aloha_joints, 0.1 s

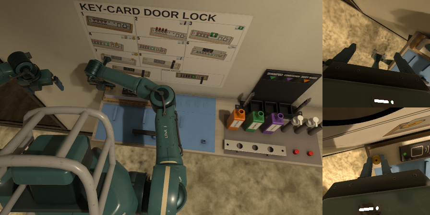R joints 90 -6 -96 65 -100 80 -107, 520 100 77, 24 -1 -97, 0 -100 1, 24. L joints 109 68 -101 112 -86 90 -122, 427 324 161, 9 2 -100, 25 -97 0, 110. Torso joints 367. Base. Camera -27 -214 1034, 44 5 -90, 12 -99 0
[1.902, 1.193, -1.770, 1.954, -1.493, 1.576, -2.134, 1.00, 1.574, -0.113, -1.682, 1.131, -1.752, 1.405, -1.867, 0.22, 0.367, 0.000, 0.000, 0.000]

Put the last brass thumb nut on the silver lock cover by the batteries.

[1.902, 1.193, -1.770, 1.954, -1.493, 1.576, -2.134, 1.00, 1.570, -0.113, -1.685, 1.132, -1.755, 1.401, -1.865, 0.31, 0.367, 0.000, 0.000, 0.000]
